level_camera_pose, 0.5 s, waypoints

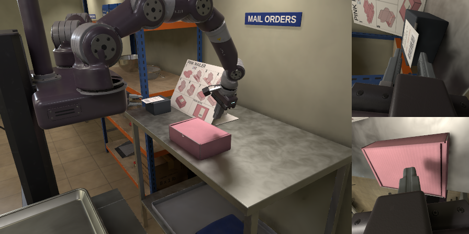R 151 414 1032, -21 91 35, 47 41 -78, 0. L -223 472 1450, 84 23 49, -20 97 -12, 30. Base. Camera 560, -2 37 93, 100 4 0
R538603508479591535547541422000 L444618613584523549480597488030 B500500500

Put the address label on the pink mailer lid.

R538604508 L450621616585517550485598491030
